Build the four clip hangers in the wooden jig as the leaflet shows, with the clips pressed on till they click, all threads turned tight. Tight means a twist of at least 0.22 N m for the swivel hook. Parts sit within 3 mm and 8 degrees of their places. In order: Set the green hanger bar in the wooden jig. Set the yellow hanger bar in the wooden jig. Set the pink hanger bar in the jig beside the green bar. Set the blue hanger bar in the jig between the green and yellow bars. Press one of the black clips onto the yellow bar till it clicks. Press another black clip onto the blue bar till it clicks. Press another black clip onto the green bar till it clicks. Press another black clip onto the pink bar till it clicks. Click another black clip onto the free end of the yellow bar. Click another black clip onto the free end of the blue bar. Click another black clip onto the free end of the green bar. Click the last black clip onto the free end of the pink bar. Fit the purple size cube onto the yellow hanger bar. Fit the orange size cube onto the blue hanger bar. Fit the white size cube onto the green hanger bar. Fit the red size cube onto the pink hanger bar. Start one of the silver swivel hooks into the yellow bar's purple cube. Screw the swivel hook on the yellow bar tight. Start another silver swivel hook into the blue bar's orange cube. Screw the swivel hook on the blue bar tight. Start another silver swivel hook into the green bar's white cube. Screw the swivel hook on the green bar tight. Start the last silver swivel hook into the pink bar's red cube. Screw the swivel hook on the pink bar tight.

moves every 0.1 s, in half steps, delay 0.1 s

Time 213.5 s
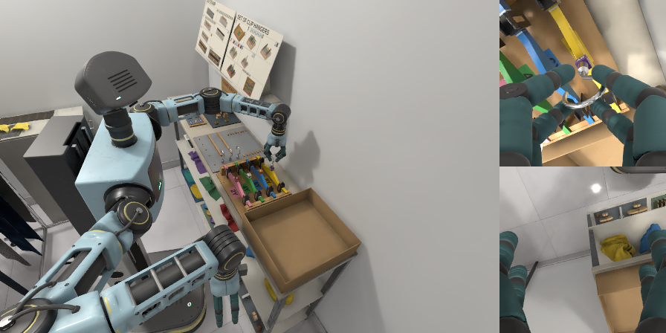C543 R495666312500600500480500598111t519434631i519566631m481566631r481434631e431606271 L541679466500600500598500481014t518515631i519485631m481485631r481515631e468626489

L498498501500610500500
L498498501500586500500
L496498502500570500500
L496498502500564500500t499500501
L496498502499562498500
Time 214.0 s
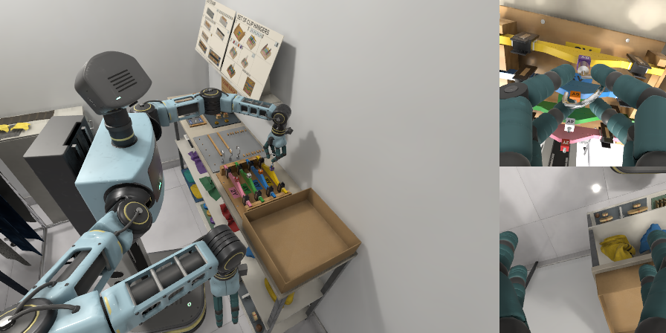C543 R495666312500600500480500598111t519434631i519566631m481566631r481434631e431606271 L541679466500600500558500419013t519515630i519485631m481485631r481515631e468626489

L498498501499560498500t499501501
L498500501500560500500
L498500501500562500500t499501500m500499501
L498500501500562500500
L498498501500558500500
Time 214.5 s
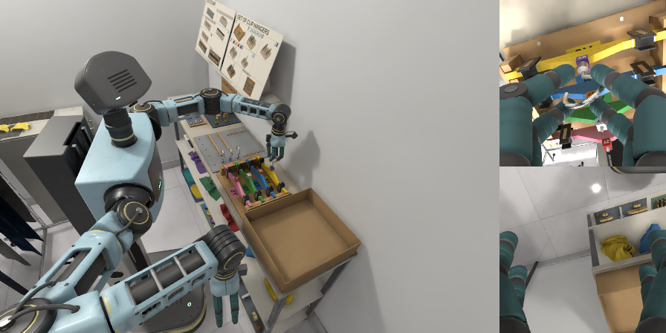C543 R495666312500600500480500598111t519434631i519566631m481566631r481434631e431606271 L541679466500600500515500401013t519514631i519485631m481486631r481515631e468626489

L496498502500540500500
Lt499502501
hold
L497500499
Lm500497500
L498500501500498500500t498502500
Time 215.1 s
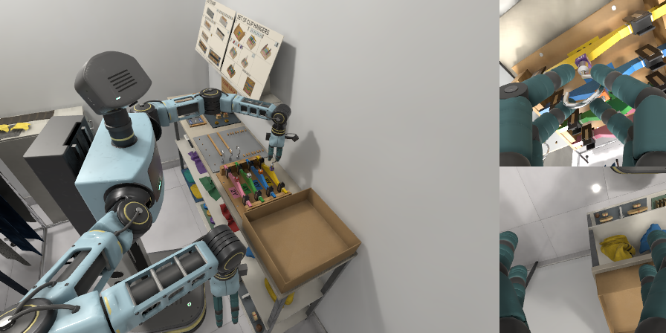C543 R495666312500600500480500598111t519434631i519566631m481566631r481434631e431606271 L541679466500600500493500400013t519514631i519485631m481486631r481515631e468627489

L498496501500476500500
L498492501500454500500t498503500
L496478502500458500500
L496464502500476500500t500502500i500498500m500497501r500501500
L493450503500486500500t501500500m500499500
